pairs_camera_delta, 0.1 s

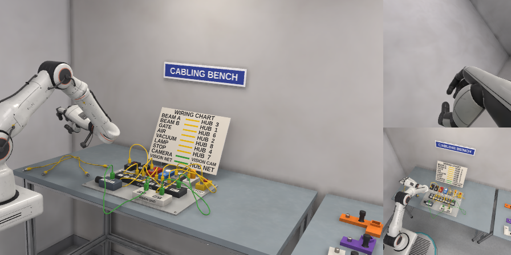R -638 -24 1855, -69 20 69, -49 -84 -25, 12, tips 24 43 155, 25 90 157, 9 62 105, -14 57 94, -30 55 85. Base. Camera 671, 6 -97 -22

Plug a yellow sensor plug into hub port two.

position x=-29 y=+6 z=-11 rotation rx=-8.4 ry=-10.2 rz=-6.9 grip=+1 thumb thumb_x=+0 thumb_y=+0 thumb_z=+0 index index_x=+0 index_y=+0 index_z=+0 middle middle_x=+0 middle_y=+1 middle_z=+0 ring ring_x=+0 ring_y=+0 ring_z=+0 little little_x=+0 little_y=+0 little_z=+0
